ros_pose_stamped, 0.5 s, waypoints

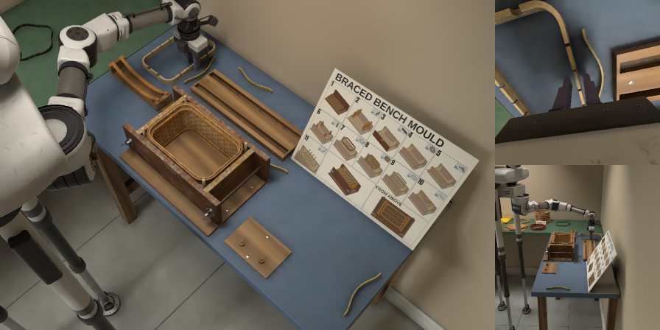R 750 387 28, 0 0 -100, 20 -98 0, 22. Base. Camera 219 -701 1264, 30 45 -84, 82 -57 -1
pose: {position: {x: 0.7502, y: 0.3868, z: 0.0278}, orientation: {x: 0.995, y: 0.102, z: -0.002, w: 0.001}}
gripper: {position: 0.0222}
base: {forward: 0.0000, left: 0.0000, turn_left: 0.000}

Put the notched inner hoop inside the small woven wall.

pose: {position: {x: 0.7503, y: 0.3866, z: 0.0388}, orientation: {x: 0.995, y: 0.102, z: -0.002, w: 0.001}}
gripper: {position: 0.0000}
